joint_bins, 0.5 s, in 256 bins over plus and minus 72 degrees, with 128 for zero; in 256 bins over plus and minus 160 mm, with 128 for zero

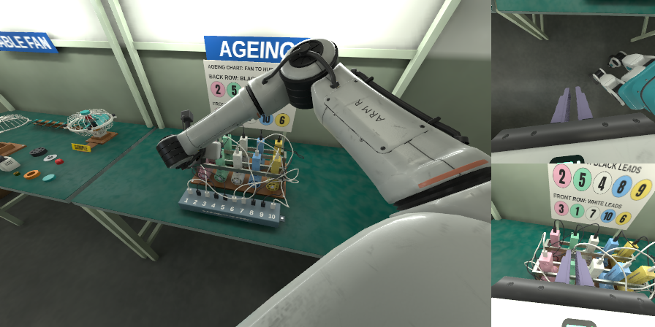R joints 106 13 -126 90 -124 89 -54, 626 -209 203, 62 -58 -53, -68 -73 0, 11. L joints 120 67 -85 120 117 -111 25, 329 292 341, 0 0 -100, -56 -83 0, 14. Torso joints 388. Base. Head -31 42. Camera 141 -43 564, 63 -39 -67, -52 -85 0

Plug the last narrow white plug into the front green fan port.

124 127 126 125 126 126 130 0 128 127 128 127 128 128 128 29 128 128 128 128 128 128
